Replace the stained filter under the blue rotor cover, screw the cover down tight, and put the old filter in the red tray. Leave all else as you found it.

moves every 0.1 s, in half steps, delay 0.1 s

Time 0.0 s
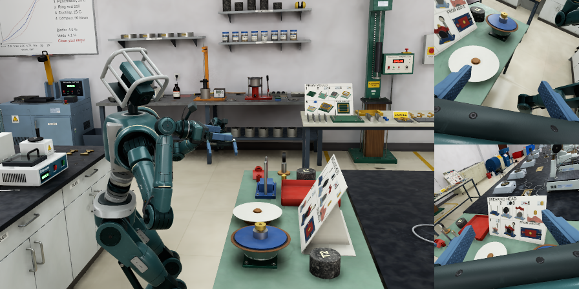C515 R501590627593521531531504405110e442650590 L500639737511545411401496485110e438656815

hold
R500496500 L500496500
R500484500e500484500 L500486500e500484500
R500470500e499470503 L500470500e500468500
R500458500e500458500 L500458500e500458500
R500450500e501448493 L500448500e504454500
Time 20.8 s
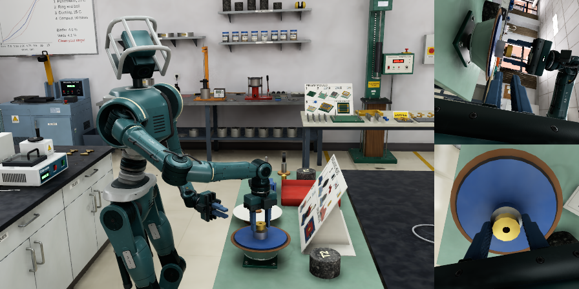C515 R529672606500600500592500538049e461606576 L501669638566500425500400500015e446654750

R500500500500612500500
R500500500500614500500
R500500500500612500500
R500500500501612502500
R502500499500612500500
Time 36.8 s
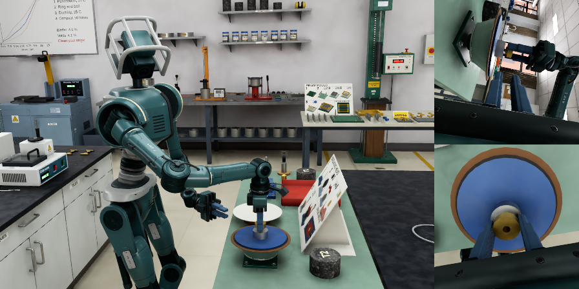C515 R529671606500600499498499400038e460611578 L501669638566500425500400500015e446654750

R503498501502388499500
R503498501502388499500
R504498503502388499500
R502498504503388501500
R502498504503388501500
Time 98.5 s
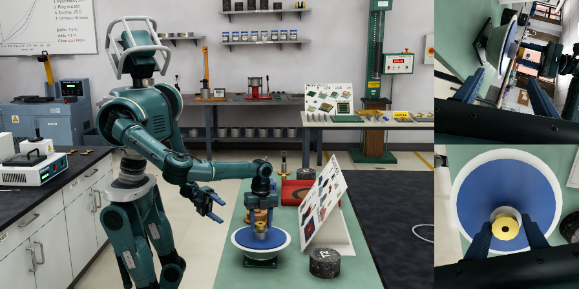C515 R529672606499600500597501524049e462605576 L498671642565520426513402485070e451652757

R500500500502396499500
R500500500500394500500
R500500500499394498500
R500500500500396500500
R500500500500404500500
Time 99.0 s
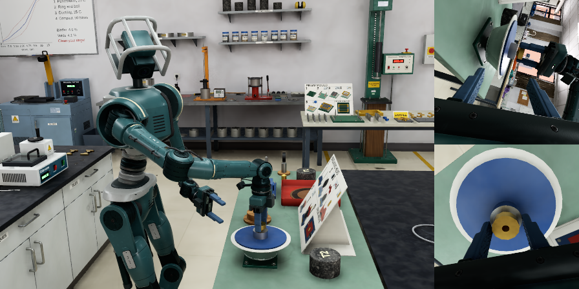C515 R529672606500600500535500594049e462602576 L498671643565519426513402485070e451652757

R500500500500438500500
R500500500
R500500500500496500500
hold
hold
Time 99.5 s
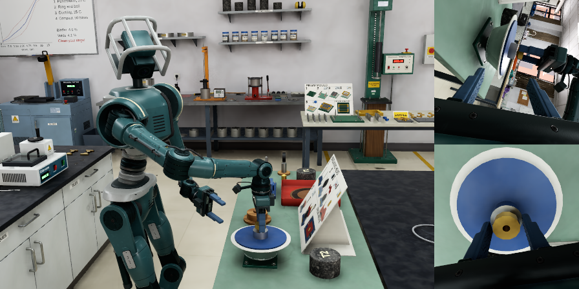C515 R529672606500600499498501600049e463601576 L498671642565520426513402485070e451652757

R500500500500520500460
R500500500500544500460
R500500500500574500460
R500500500500596500490
R501500502500606500490
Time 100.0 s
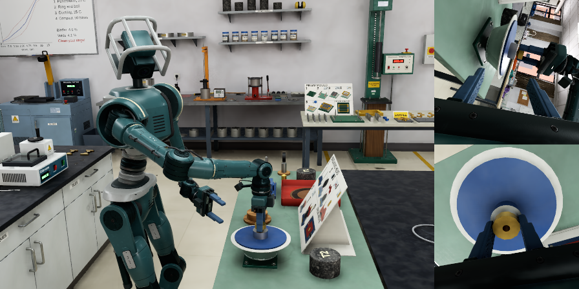C515 R529672606500600500529501596039e463602576 L498671642565520426513402485070e451652757

R501500502500608500490
R501500502500610500500
R502500504501610502500
R502500504501610502500
R502500504500610500500e498516505
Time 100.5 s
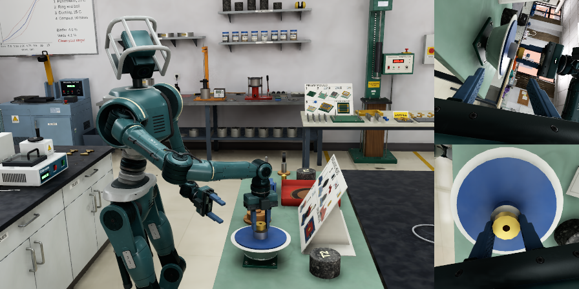C515 R529672605500600500596500528039e462604576 L497671642565520426513402485070e451652757

R502500504500610500500
R505500504501610502500
R505500504501610502500
R506500503500608500500
R506500503500610500500
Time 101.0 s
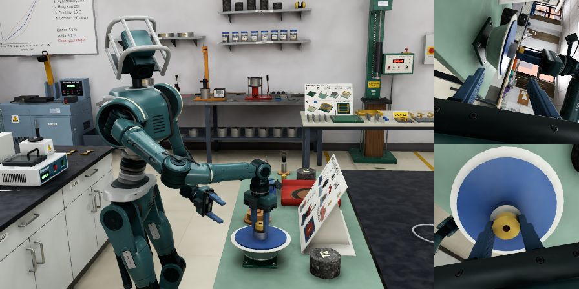C515 R529672606500600500567500426039e460608576 L497671642565519426513402485070e451652757

R506500503500610500500
R505500502500610500500
R505500502500610500500
R504500500500610500500
R504500500500610500500
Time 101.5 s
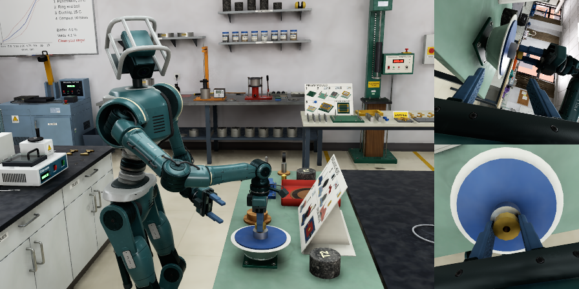C515 R529672606500600500472500404038e460611578 L497671642565519426513402485070e451652757

R504500500500608500500
R504500500500608500500e498520513
R504500500500610500500
R504500500500610500500
R504500500500610500500
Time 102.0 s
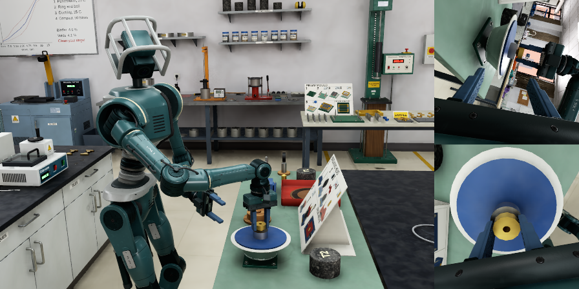C515 R529672606500600500404500473038e459615580 L498671642565519426513402485070e451652757

R504500500500610500500
R504500500501610502500
R504500500501602502500
R504500500501566502500
hold
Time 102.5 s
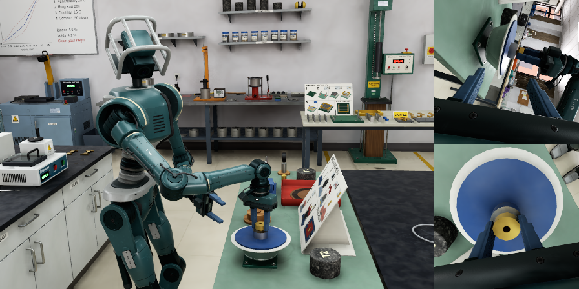C515 R529672606501600500419501558038e458620583 L497671642565519426513402485070e451652757

hold
hold
R500500500500500500500
hold
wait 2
R503500501500456500511
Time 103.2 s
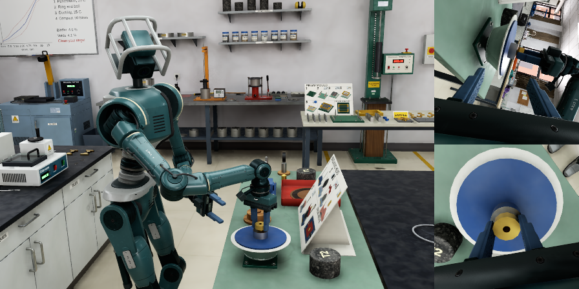C515 R529672606500600500426501567038e457620583 L498671642565520426513402485070e451652757

R504500500500412500500
R504500500500394500500 L500500500
R504500500500394500500
R504500500500394500500
R502500499500394500500
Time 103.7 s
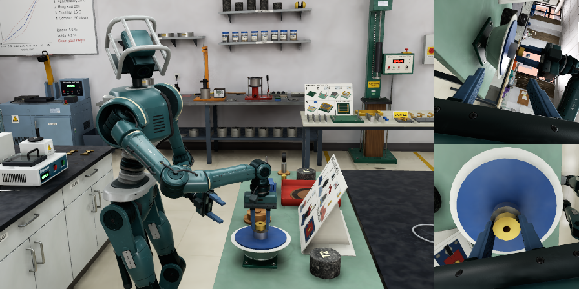C515 R529672606500600500401500513039e458617581 L497671642565519426513402485070e451652757

R500498500500396500500
R497500499500394500500
R499500498500394500500
R500500500502396499500
R501500502502394499500
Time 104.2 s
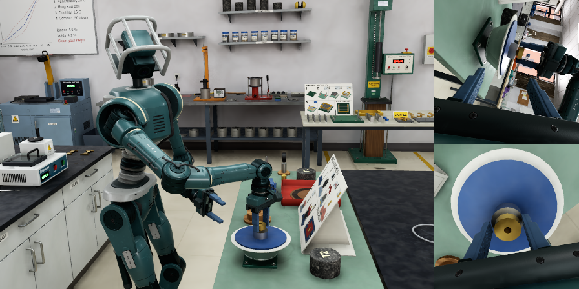C515 R529672606500600500441500419049e460612579 L498671642565520426513402485070e451652757

R500500500499394498500
R500500500499394498500
R500498500502396499500
R498500501502396499500
R499500498500396500500
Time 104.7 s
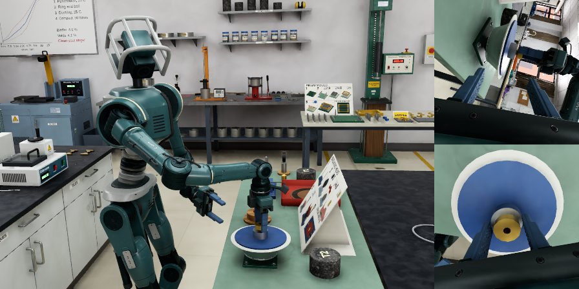C515 R530672606500600500535500406049e461609577 L498671642565519426513402485070e451652757

R500500500500396500500
R500500500500396500500
R500500500500396500500
R500500500502394499500
R500500500502394499500
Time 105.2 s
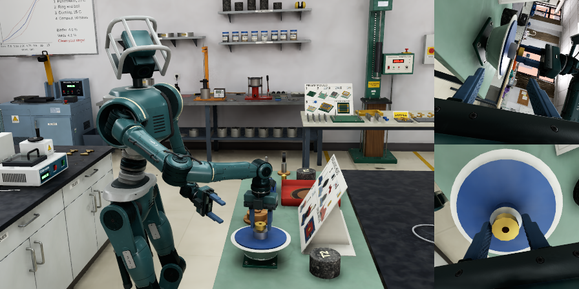C515 R529672606500600500597500475049e462606576 L498671642565520426513402485070e451652757

R500500500500394500500
R500500500500394500500
R500500500500396500500
R500500500502396499500
R500500500502396499500
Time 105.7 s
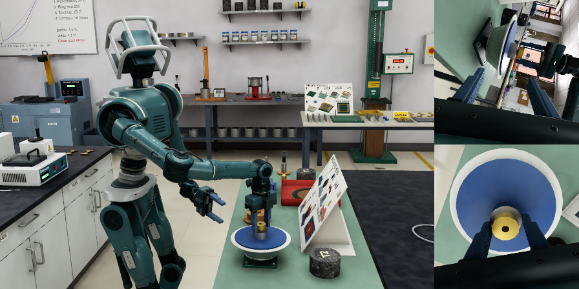C515 R529672606499600500575501567049e462603576 L498671642565519426513402485070e451652757

R500500500499394498500
R500498500499402498500
R500500500500438500500
R500500500
R500500500500496500500
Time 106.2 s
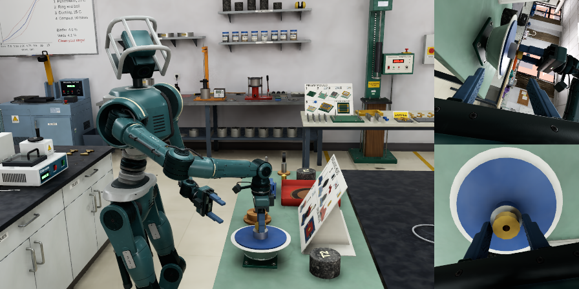C515 R529672606500600500500500600049e463601576 L497671642565519426513402485070e451652757

hold
hold
R500500500500520500460
R500500500500544500460
R500500500501572502460
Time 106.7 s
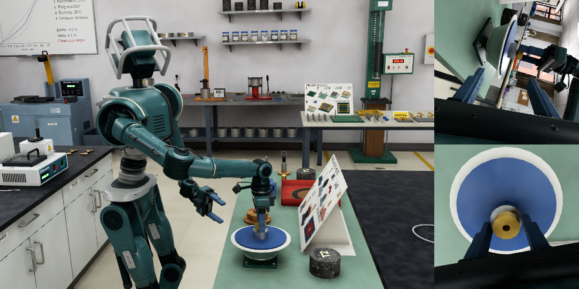C515 R529672606500600500499500600049e463601576 L498671642565520426513402485070e451652757

R500500500501596502461
R501500502500608500500
R501500502500610500500
R501500502500610500500
R501500502500610500500
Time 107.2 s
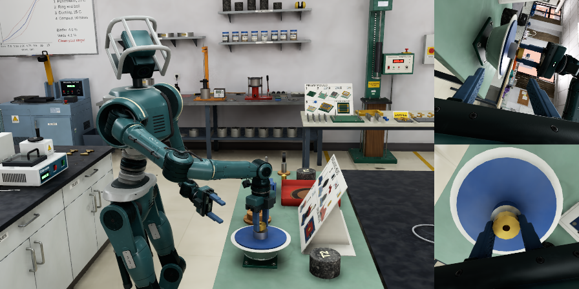C515 R529672606500600500571500571038e462603576 L497671642565520426513402485070e451652757

R502500504499610503500
R502500504499610503500
R502500504501608502500
R505500504501608502500e497518508
R505500504501610502500
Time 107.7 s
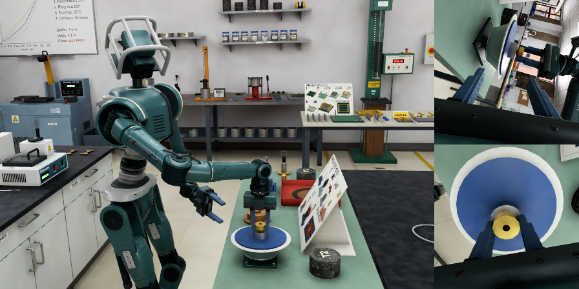C515 R529672605500600500595500468038e461605576 L497671642565519426513402485070e451652757

R505500504501610502500
R506500503501610502500
R506500503501610502500
R508500503500610500500
R507500501502610499500
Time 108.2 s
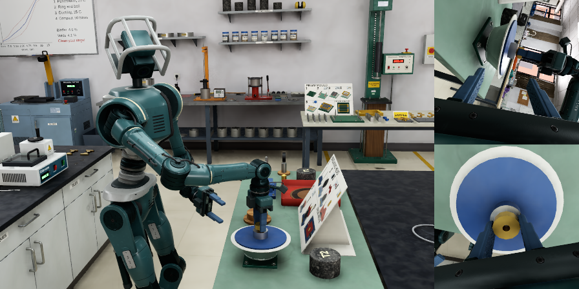C515 R529672606500600500532500405038e460609577 L497671642565519426513402485070e451652757

R507500501502610499500
R507500501500610500500
R507500501500610500500
R508500498500610500500
R508500498500610500500
